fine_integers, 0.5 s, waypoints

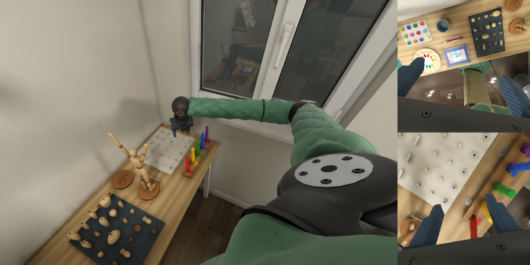R 704 -363 1024, 21 -5 -98, -28 -96 -1, 62. L 564 309 1550, 0 0 -100, 0 -100 0, 110. Base. Head -37 43. Camera 130 -49 1652, 58 -43 -69, -60 -80 1
70366,-36263,102378,30717,-4337,3449,6222,56404,30918,155019,-31415,-8,50,11000,0,0,0,-6396,7592

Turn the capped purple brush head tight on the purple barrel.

63337,-41106,100133,31674,-685,9543,3438,56067,30776,155178,-31411,-7,27,11000,2,0,-1,-6393,7590
